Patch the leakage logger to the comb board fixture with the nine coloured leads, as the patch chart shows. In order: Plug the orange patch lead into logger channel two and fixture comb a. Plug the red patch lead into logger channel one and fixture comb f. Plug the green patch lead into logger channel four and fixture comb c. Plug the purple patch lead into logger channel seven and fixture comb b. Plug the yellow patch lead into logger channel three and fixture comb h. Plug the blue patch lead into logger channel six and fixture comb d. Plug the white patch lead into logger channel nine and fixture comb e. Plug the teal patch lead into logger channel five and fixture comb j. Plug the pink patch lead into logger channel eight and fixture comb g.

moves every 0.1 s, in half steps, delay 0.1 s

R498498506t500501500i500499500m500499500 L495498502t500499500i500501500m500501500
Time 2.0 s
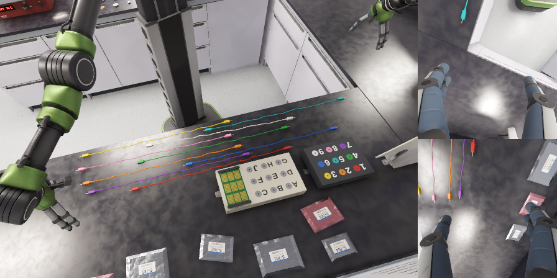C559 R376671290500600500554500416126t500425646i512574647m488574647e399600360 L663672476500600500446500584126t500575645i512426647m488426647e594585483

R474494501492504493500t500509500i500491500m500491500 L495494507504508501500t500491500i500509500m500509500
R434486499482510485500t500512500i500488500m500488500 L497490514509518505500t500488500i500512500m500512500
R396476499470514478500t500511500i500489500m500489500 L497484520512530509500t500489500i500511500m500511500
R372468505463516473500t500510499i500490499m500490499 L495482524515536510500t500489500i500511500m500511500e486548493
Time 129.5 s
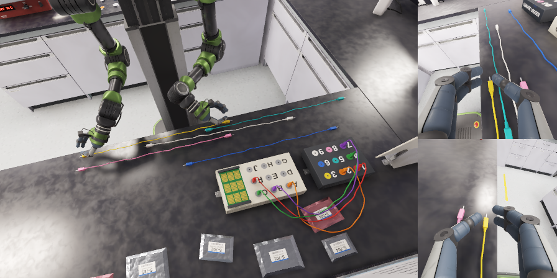C559 R345715362417552481464476590019t500482645i512517646m488518647e373683474 L503714404583552522511523403011t500514644i512486645m488486645e491687487

R488568504 L502568500t500503501i500499501m500499501
R492558502 L502558500t500497500i500502500m500502500
R496540502 L500540500t500505503i500498502m500497502
R498526502 L500526500t500503502m500498501
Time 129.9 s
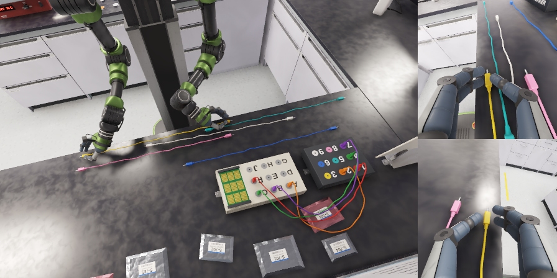C559 R343724362417552480464476590019t500482645i512517646m488518647e374683475 L503724404583552522512523403009t500513644i512487645m488487646e491687487

Li500498501
Lt500502500
R500504502 L500502502
hold
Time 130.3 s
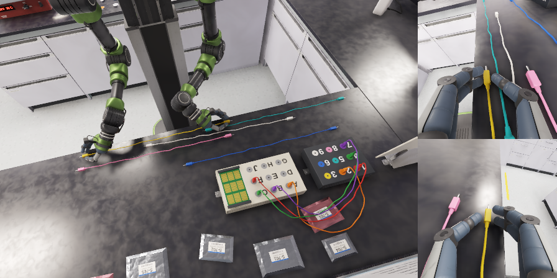C559 R343726362417552480463476590019t500482645i512517646m488518647e374683475 L503726404583552522511523403014t500516646i512485647m488485646e491687486

hold
Rt500503501i500497501m500495500 L500504502t500496500i500504500m500504500
R500506502t500504501i500496501 Lt500495500i500505500
Rt500504500i500496500 Li500505500m500505500
Rt500506500i500494500m500494500 Lt500495500i500505500m500505500
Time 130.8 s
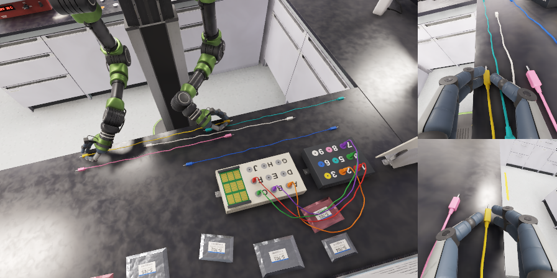C559 R343726363417552480463476590015t500484646i512515647m488517647e374683475 L503726404583552522511523403009t500513645i512488647m488486647e491687486

Rt500506500i500494500m500493500 Lt500495500i500505500m500505500
Rm500493499 Lt500501500i500505500m500501500
Rt500506500i500494500m500492499 L502506500t500499499i500501499m500502499
Rt500505500i500494500m500491499 Lt500487493i500509495m500512495
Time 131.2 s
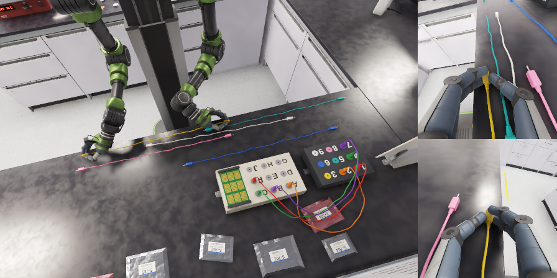C559 R343726363417552480464476590006t500490646i512509647m488517648e374683475 L503726404583552522511523403004t500511646i512493647m488486647e491687486

Lt500474485i500517490m500522490
R498504498498500498500t500506496i500495497m500491496 L500500500t500469479i500523486m500529485
R498496498t500519489i500487492m500481491 L500492500500498502500t500473482i500518489m500530485
R500474496496504494500t500529480i500479486m500471485 L500472498496496504500m500531484
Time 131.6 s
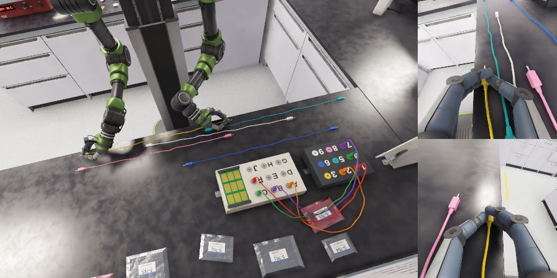C559 R343726363417552480464476590000t500494645i512504646m488516648e374683475 L503726404583552522511523403000t500505642i512501642m488486647e491687486

R504442494494510488500t500529479i500478486m500468483 L498440494490490508500t500476485
R506408490491516480500t500525483i500482489m500470485 L496410488483484513500t500480488i500511494m500528486
R510386488487522471500t500519489i500487493m500474488 L497386486477476519500t500485493i500507497m500523490
R513374486485526467500t500513493i500492496m500478490 L497374482473474523500t500491496i500503499m500519492
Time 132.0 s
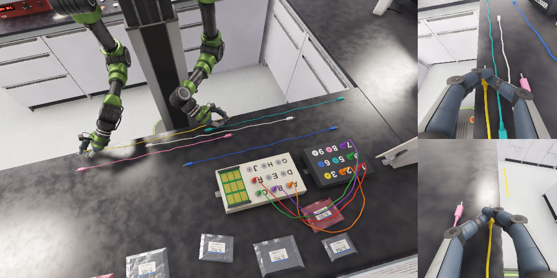C559 R344717362420557483467481593000t500497643i512499643m488516648e374684474 L503716402579557524516518403000t500505642i512501642m488486647e490687486

R515370487485528465500t500509496i500495498m500481493 L497370482471472523500t500492497i500502499m500518493
R513382486487526469500 L497382484473474521500t500487494i500505497m500520491
R510404490489522476500 L496406488479478517500t500484492i500508496m500523490
R506436494493516484500 L498436492486484511500t500480489i500511494m500525488
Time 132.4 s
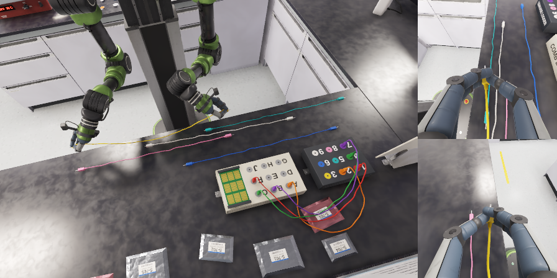C559 R346697359430570489479494598000t500495644i512500644m488516648e375686465 L502697399567570525529506404000t500506643i512500643m488486647e487688479

R504464498 L498464498t500486493i500506497m500521490
Lt500491496i500502499m500518492
hold
L500500502
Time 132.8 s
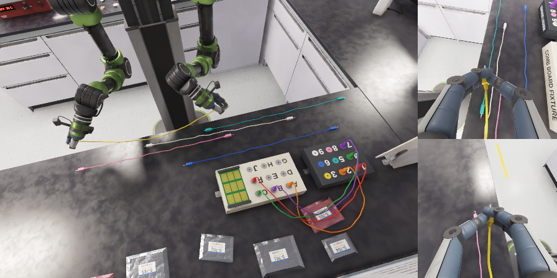C559 R347691359433574491484497599000t500495644i512500644m488516648e376687458 L501691399563574525534503406000t500506644i512500643m488486647e485688474

hold
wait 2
L502500502
hold
hold
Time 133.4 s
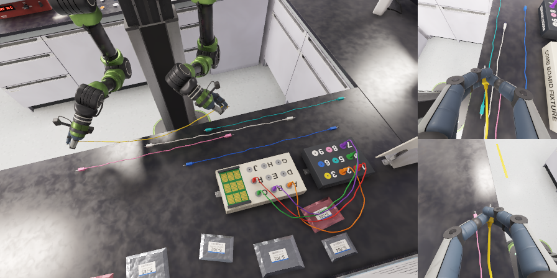C559 R347691359433574491484497599000t500495644i512500644m488516648e376687458 L502691398563574525534503406000t500506644i512500643m488486647e485688474

hold
B500501500
B500506500
B500514500
B500525500
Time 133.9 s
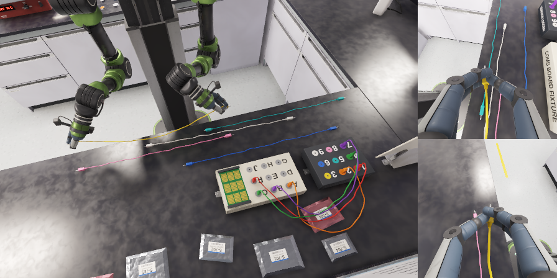C559 R348692359433574491484497599000t500495644i512500644m488516648e377687459 L502691399563574525534503406000t500506644i512500643m488486647e486688475

L508502504 B500536500
B500546500
B501554500
Rm500481491 B501561500
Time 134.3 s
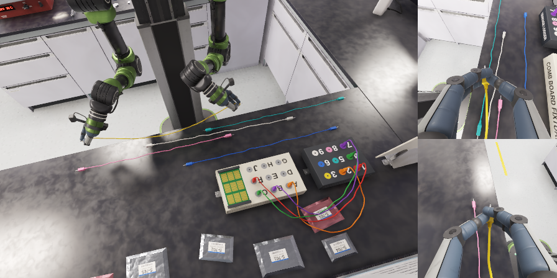C559 R363691363433574491484497599000t500495644i512500644m488516648e390687462 L518691403563574525534503406000t500506644i512500643m488486647e499688478

B501566500
Lt500491496m500519491 B500569500
B500571500
B500572500
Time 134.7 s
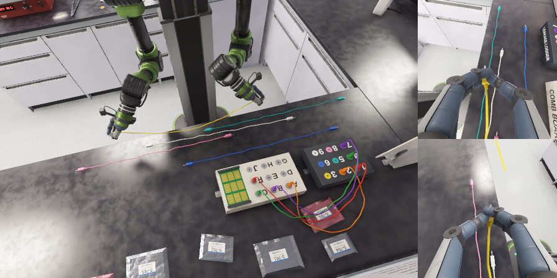C559 R394691370433574491484497599000t500495644i512500644m488515647e423687470 L548691410563574525534503406000t500507644i512500643m488486647e532688486

B501570500
B501567500
B501562500
B500557500
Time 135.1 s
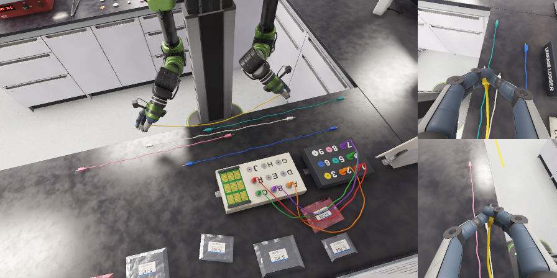C559 R422691377433574491484497599000t500495644i512500644m488515647e450687477 L576691417563574525534503406000t500507644i512500643m488486647e559688493

B500549500
B500540500
B500529500
B500519500
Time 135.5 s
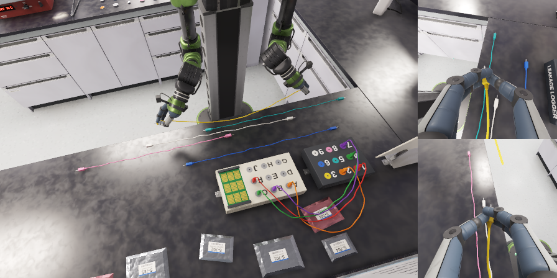C559 R437691381433573491484497599000t500495644i512500644m488515647e464687481 L592691421563574525534503406000t500507644i512500643m488486647e573688497

B500509500
hold
hold
Rt500510496
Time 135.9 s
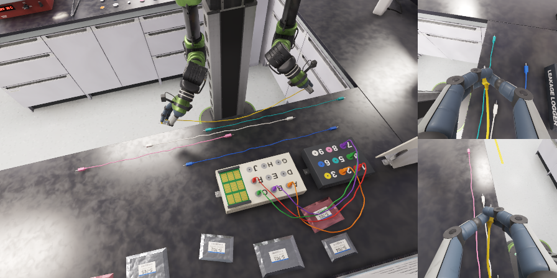C559 R440691382433574491484497599000t500495644i512500644m488515647e469687482 L594691422563574525534503406000t500507644i512500643m488486647e578688498

hold
Lt500492497m500519491
hold
hold
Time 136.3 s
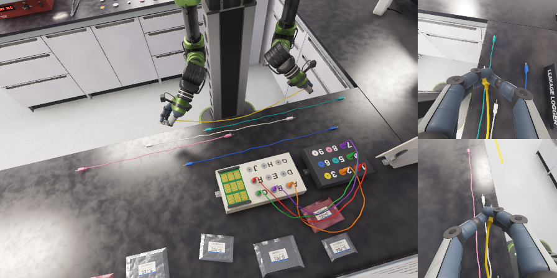C559 R440691382433574491484497599000t500494645i512500644m488515647e469687482 L594691422563574525534503406000t500507644i512500643m488487647e578688498

hold
hold
hold
hold
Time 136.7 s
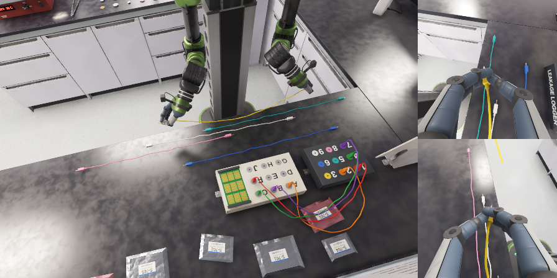C559 R440691382433574491484497599000t500494645i512500644m488515647e469687482 L594691422563574525534503406000t500508645i512500643m488487646e578688498

R502498502 L502498502
R510494496498504496500 L504494496496496502500
R524490489496506492500 L509490486492492506500
R547482478493514482500 L517482471484484511500
R567474467489520474500 L526474455477476515500
R582468457487526467500 L534468443471470519500
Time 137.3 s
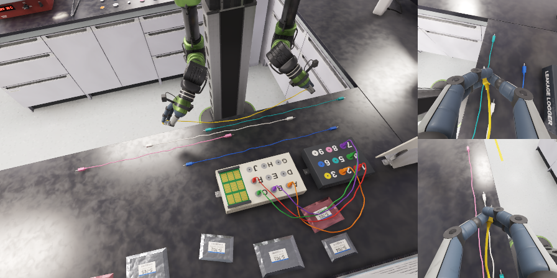C559 R444690380437577492488500599000t500494645i512500644m488515647e469688475 L596690419559577524538499408000t500508645i512500643m488487646e576688493

R592464454485528465500 L538464439469468521500
R596462452485528463500 L538462437467468521500
R596460452485528461500 L538462437465466521500
R596462454485528461500 L538462439465466521500
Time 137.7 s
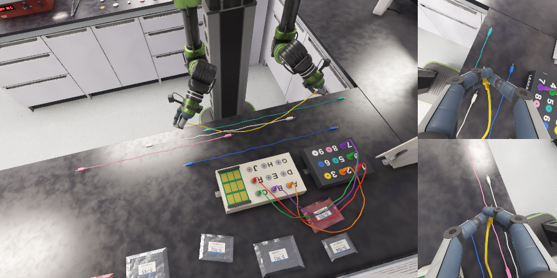C559 R457685373449586494502508600000t500494645i512500644m488515647e471688463 L601685410547586520553491416000t500508645i512500643m488487646e575688484

R596462454485530461500 L538462439465466523500
R596462452485530461500 L538462439467466523500
R596462452485530461500 L538462437467466523500
R596462452485528461500 L538462437467466521500
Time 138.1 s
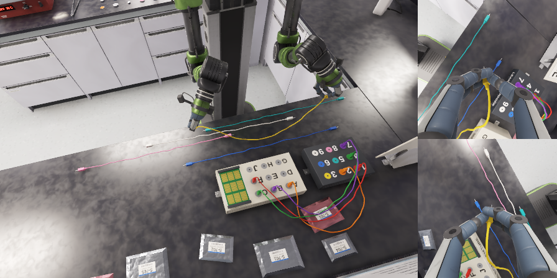C559 R473680366468595494520513597000t500494645i512500644m488515647e476686448 L607680400533594511569484430000t500508645i512500643m488487646e577685472

R596464454485528463500 L538464437465466521500
R596464454485528463500 L538464439465466521500
R596464454485530463500 L538464439465466521500
R596464454483530461500 L536462439465466521500
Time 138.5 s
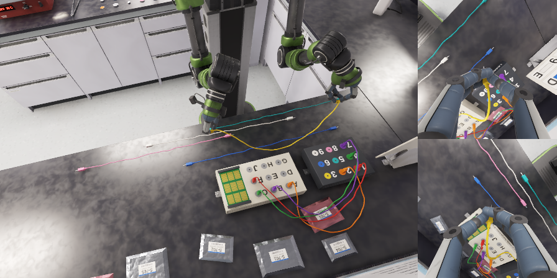C559 R491674357489599490540514590000t500494645i512500644m488515647e483681434 L614674388520598496585481450000t500508645i512500643m488487646e581681460

R596464454483530461500 L536462439465466521500
R594464454483528461500 L536464439467466523500
R594464454485528463500 L536464437467466523500
R592468450487526465500 L531468435469468521500
